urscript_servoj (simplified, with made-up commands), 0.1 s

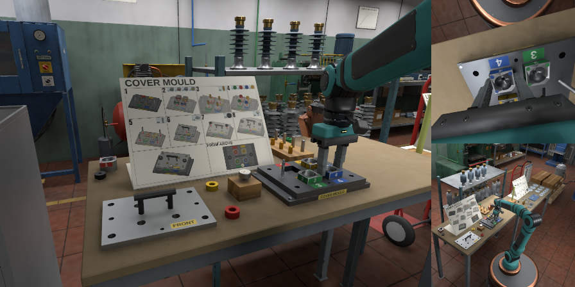R joints 38 -18 126 0 72 -25, 373 -244 48, 0 0 -100, 23 97 0, 46. Base. Camera 36 382 315, 76 -57 -30, -60 -80 1
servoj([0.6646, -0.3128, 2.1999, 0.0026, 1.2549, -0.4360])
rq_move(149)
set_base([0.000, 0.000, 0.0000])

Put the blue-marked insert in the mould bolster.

servoj([0.6647, -0.3113, 2.2050, 0.0028, 1.2485, -0.4363])
rq_move(172)
